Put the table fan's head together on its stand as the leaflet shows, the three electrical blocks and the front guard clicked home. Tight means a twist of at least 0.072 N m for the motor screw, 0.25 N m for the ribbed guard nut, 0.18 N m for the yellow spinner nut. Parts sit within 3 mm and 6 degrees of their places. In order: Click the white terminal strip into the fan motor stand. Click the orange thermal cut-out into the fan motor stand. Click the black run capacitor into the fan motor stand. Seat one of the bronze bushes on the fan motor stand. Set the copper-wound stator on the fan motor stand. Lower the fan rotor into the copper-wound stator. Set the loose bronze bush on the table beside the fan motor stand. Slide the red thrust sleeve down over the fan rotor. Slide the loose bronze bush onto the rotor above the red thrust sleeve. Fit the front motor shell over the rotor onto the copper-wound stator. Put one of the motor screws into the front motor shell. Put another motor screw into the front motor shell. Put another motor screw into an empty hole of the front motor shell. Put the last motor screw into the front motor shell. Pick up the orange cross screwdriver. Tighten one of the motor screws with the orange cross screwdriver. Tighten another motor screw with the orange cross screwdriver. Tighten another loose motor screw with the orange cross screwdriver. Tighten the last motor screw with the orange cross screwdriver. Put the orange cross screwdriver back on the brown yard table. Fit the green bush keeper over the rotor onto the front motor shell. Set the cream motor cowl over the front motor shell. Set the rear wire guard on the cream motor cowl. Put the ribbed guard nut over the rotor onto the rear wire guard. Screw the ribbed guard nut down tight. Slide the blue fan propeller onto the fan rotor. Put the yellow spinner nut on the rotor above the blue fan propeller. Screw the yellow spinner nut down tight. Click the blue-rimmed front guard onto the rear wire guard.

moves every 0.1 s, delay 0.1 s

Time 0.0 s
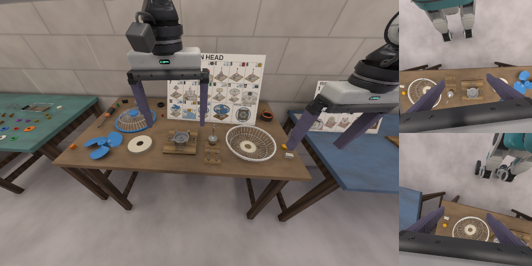C543 R580572314500600500400500495128e619492251 L484560322500600500400500495128e420497284

hold
R500497500 L500497500
R500490500e500491500 L500490500e500491500
R500482500e500482500 L500482500e500482500
R500477500e500478500 L500477500e500478500
R500477500e500478499 L500477500e500478500
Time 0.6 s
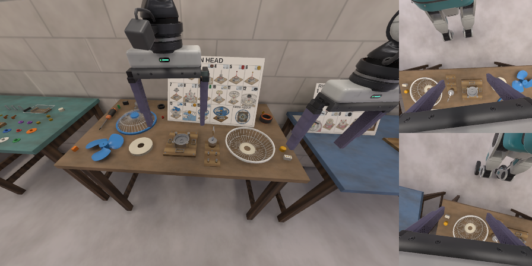C543 R580572314500600500400500495128e619493251 L484559322500600500400500495128e420498284

R500479500e500479500 L500479500e500479500
R500485500e500481501 L500484500e499481501
R500493500 Le499490501
R500499500
hold
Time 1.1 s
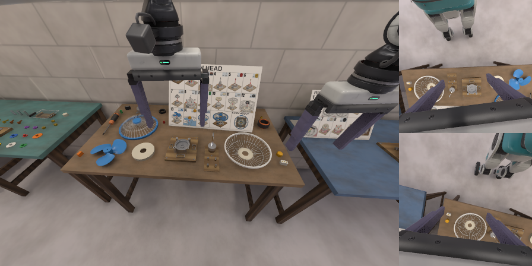C543 R580573314500600500400500495128e619492252 L484560322500600500400500495128e420497284

hold
hold
hold
R499500500500501501500
R497500499500503503500
R493500498500506505500e502501495
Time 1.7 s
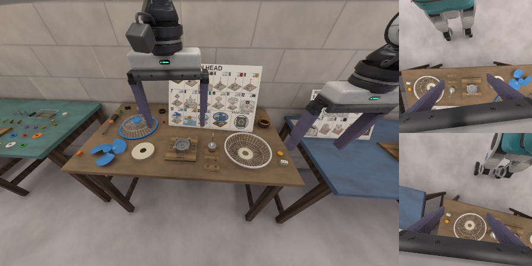C543 R579573314499600500400499496128e619492251 L484560322500600500400500495128e420497284

R490500497500509508500e502500493
R486498497500512511500e504501490
R482497498500516514500e506503488
R479495499499519517500e508505486
R476492500498522520500e509506485
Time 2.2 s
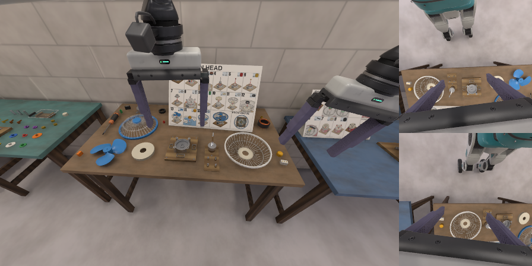C543 R572572313479598502404479519128e621493247 L484560322500600500400500495128e420497284

R473488502497525523500e510508483
R471483505496528526500e510510481
R471476510494531529500e510512481
R473470514491532532500e512515481
R477465518489534535500e512517481
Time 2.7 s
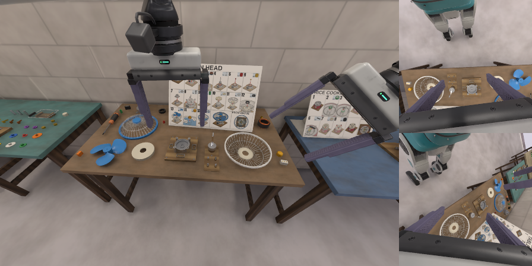C543 R557562316440578516446445564128e627498238 L484560322500600500400500495128e420497284

R483461522486535538500e512519481
R490458525482535541500e511522483
R499457529478534545500e512526485
R508459531475533548500
R517466533471531549500
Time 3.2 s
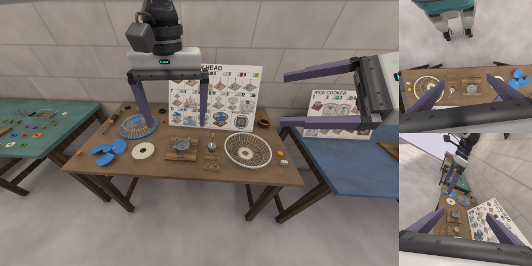C543 R552540329418531547538469587128e633509228 L484560322500600500400500495128e420497284

R523476532467529551500
R526489531464527553500
R526503529462524553500e508532500
R522519526459520553500e507533506
R514534520456517552500e506529507
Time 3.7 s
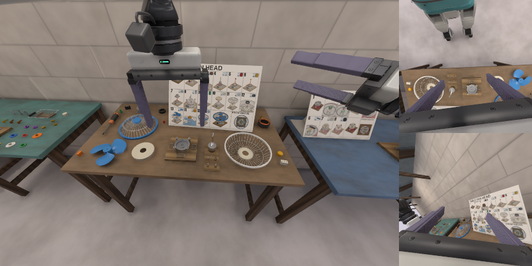C543 R564534346437502578554573542128e638523225 L484560322500600500400500495128e420497284

R504546513453516550500e504526511
R493554506451514546500e503523515
R486558499452513540500e502519520
R481559492453512533500e500515521
R481555487455512526500
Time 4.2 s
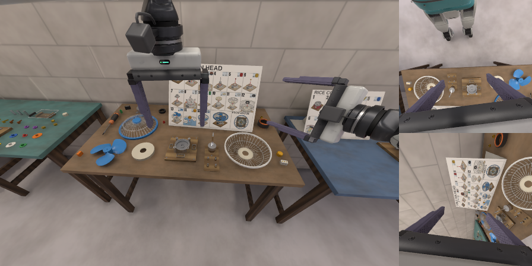C543 R562561350449529581475585454128e639537232 L484560322500600500400500495128e420497284

R483550483458512519500
R488544481461512513500e496504526 Le500500500
R493536480464513507500e497499526
R497534476462515504500e495495529
R502527475467514499500e494492526 Le499498500
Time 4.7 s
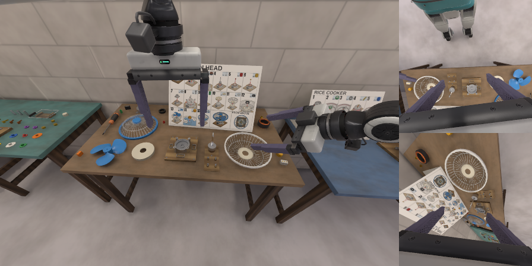C543 R555585340453568556442524422128e638541245 L484560322500600500400500495128e420497284

R507520475472513496500e494490522 Le499499499
R510513474475514494500e493489520
R512509475477514492500e493488519
R514505476480513491500e493487517
R516501477483512491500e494486512
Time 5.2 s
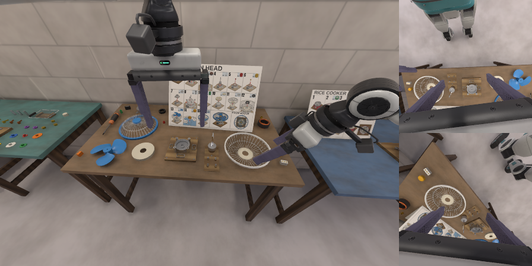C543 R561593325474594524422494438128e634534258 L484560322500600500400500495128e420497284

R517499478485511490500e494485511
R517497481487510490500e494488511
R515495484489509491500e494487509
R513494487492508492500
R511494489494507493500
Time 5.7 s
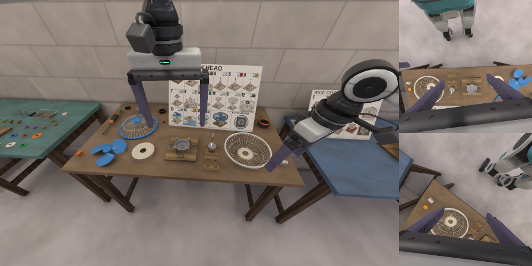C543 R569592316492599506411496454128e631528262 L484560322500600500400500495128e420497284

R509495491495505495500
R506497494496503496500
R503498497498502498500
hold
R501500500
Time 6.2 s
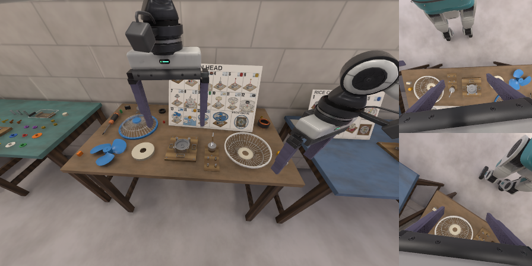C543 R572590312500600500408500461128e630526264 L484560322500600500400500495128e420497284

hold
hold
R508509509500514500460e500500500 L487506497500498500500
R516518518500529500460e500502501 L473513493500497500500
R520522523500536500460e499504503 L462518490500496500500
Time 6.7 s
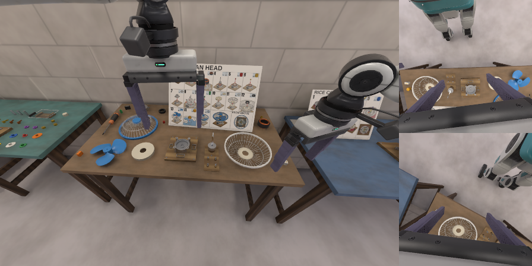C543 R576594316500600500402500481118e630527264 L479563321500600500400500492128e414498283

R521523524500538500460 L457520488500495500500
R522524525500539499460 L455521488500494500500
R522524524500539499460 L455522488499495500500
R522524524501539499460 L454522487499495500500e463514478
R522523524501539500460 L454522487500495501500
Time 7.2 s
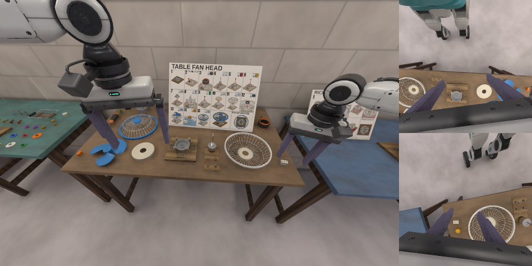C543 R586605328500600499411500546063e629529267 L457573315501600500401501484128e396504275

R522523524501538500500 L455521488500494501500
R521524525501538500500e493504512 L455522488499494500500
R521524525501539499500e491505515 L455522488499495500500
R521524524501539499500e491507514 L456521488500495501500
R520527522501539500500e490508515 L463517490500496501500
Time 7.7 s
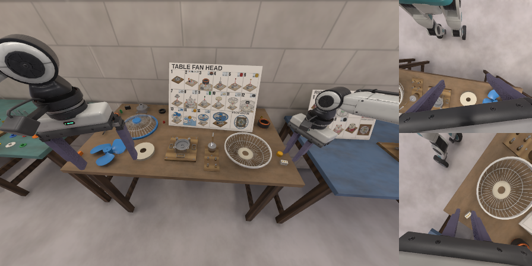C543 R599620343500600499472501596034e624533275 L430586307501600500404501473128e375517256

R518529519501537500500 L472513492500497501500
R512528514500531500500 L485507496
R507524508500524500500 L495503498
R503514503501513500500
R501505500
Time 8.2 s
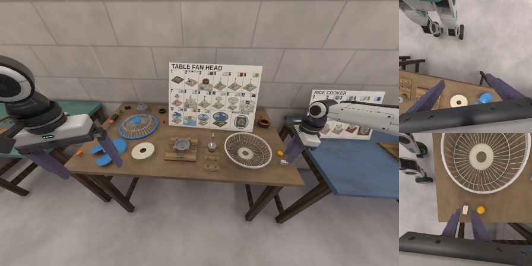C543 R605633349499600499522501598034e619538281 L422590304500600500405500470128e371521249

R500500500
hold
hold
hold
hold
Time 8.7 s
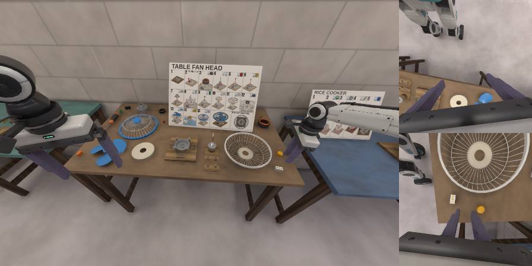C543 R605633349499600500523500597034e620539281 L422590304500600500405500470128e371521250

R496494496
R492489491
R491491490
R492497492
R495506495
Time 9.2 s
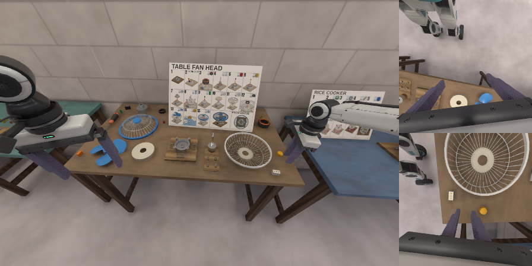C543 R602630346500600500523500597034e622537279 L422590305500600500405500470128e371521250

R498511498
R499509500
hold
R500500500500500499500
hold
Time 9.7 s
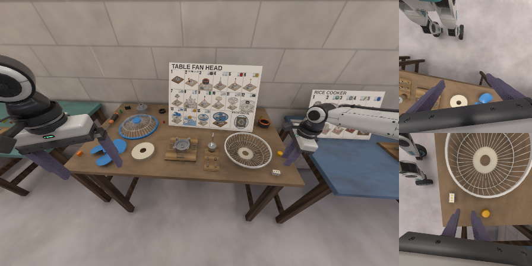C543 R601633345500600500523500597034e622538279 L422590304500600500405500470128e371521250

R500500500500500500500
hold
hold
R492495492500499500500
R483490485500497500500
R480490483500497500500e505492493
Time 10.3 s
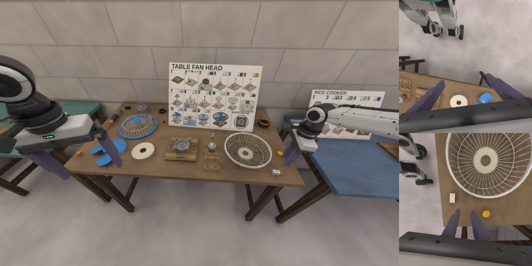C543 R599632344500600500522500598034e622537278 L422590304500600500405500470128e371521250

R481493484500498500500e504493494
R484498486500498500500e502496497
R487502488499498500500
R491508493499498501500
R495512496
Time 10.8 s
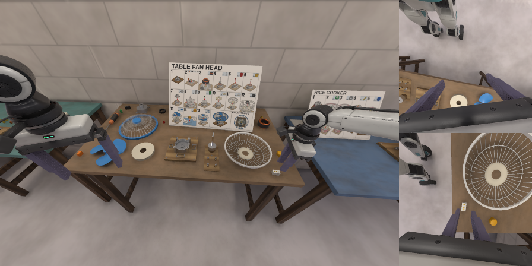C543 R590630336501600500517500598034e624534275 L422590304500600500405500470128e371521250

R498509498500499500500
hold
R500500500
hold
hold
hold
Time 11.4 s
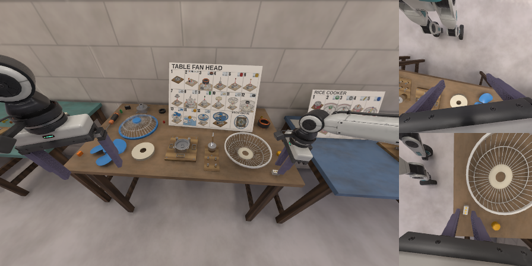C543 R589633335500600500516500599034e624536275 L422590304500600500405500470128e371521250

hold
R500510501
R501520501
R501521500
R500515500
R500508500
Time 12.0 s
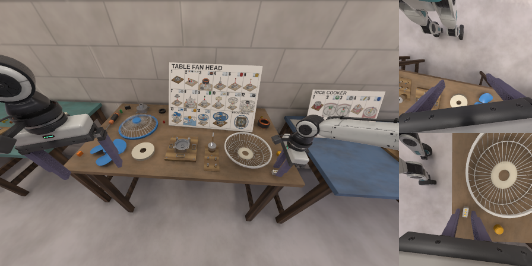C543 R589640335500600500516500599034e623539277 L422590304500600500405500470128e371521250

hold
hold
R500500500500500500466
hold
hold
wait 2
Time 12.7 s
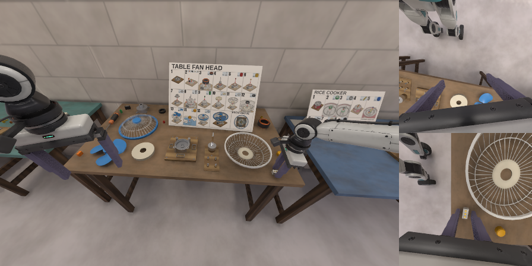C543 R589641335500600500516500599017e623539277 L422590304500600500405500470128e371521250

hold
hold
hold
R500484500
R500467500
R500455500e506481490
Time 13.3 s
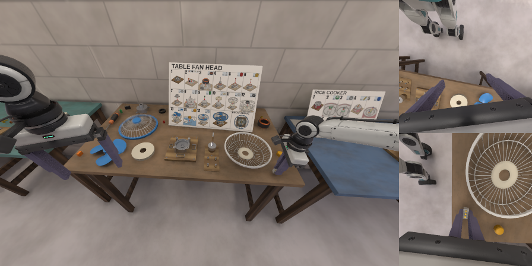C543 R589637335500600500516500599015e623538277 L422590304500600500405500470128e371521250

R500451500
R500456500
R500466500
R500481500
R500494500
